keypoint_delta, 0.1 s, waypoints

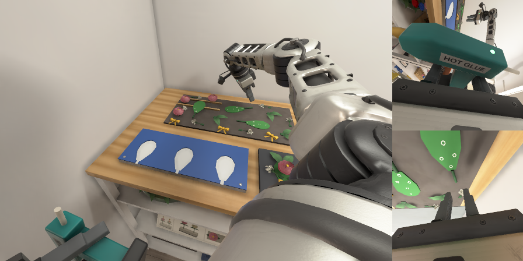R 242 352 654, 50 87 6, -11 -1 99, 24. L -150 304 84, 69 17 70, 12 -98 13, 53. Base. Head -46 40. Camera 1283, 0 64 77, 100 0 0

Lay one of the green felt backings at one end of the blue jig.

R512527500498500502498500502 L500500500499504500500495501 B500500500
